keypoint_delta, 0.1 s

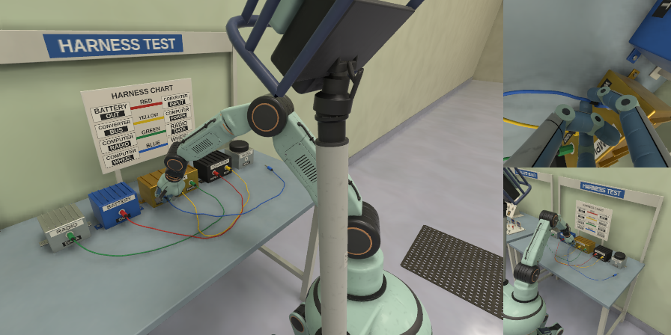R -312 592 845, -34 89 32, -64 -46 62, 16, tips 0 28 101, 10 3 147, -9 3 147. Base. Camera 638, 1 46 89, 100 -2 0

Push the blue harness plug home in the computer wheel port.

R501499499510508491489493511t500500501i507509499m491513501 B500500500
